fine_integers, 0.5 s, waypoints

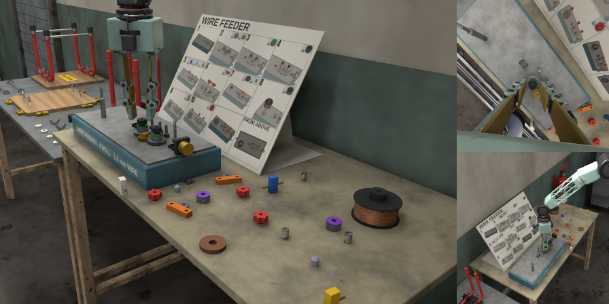R 820 393 960, 0 0 -100, 67 -74 0, 38. Base. Camera 309 -644 1308, 57 73 -38, 79 -61 1
81982,39289,95973,-29311,-11288,-8,3827,0,0,0

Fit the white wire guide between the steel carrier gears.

75361,33405,97599,-27605,-14997,2,3831,3,0,0
